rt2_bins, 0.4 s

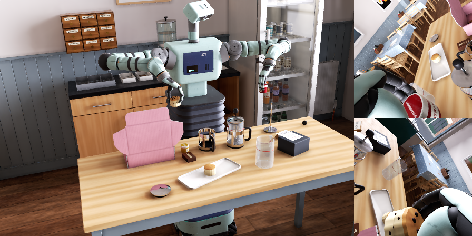R 399 -240 312, 18 -6 -98, 70 71 8, 45, tips 13 9 104, 18 67 105, 3 67 105. L 400 241 312, 6 -6 -100, -70 71 -8, 35, tips 13 -11 104, 18 -59 105, 3 -58 106. Base. Camera 2004 -678 897, -89 25 -38, 29 96 -6

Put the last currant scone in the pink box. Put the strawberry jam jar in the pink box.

0 130 130 128 127 128 128 158 128 128 128 128 128 128 128 128 128 130 130 127 127 128 128 190 128 128 128 128 128 128 128 128 128 112 111 128
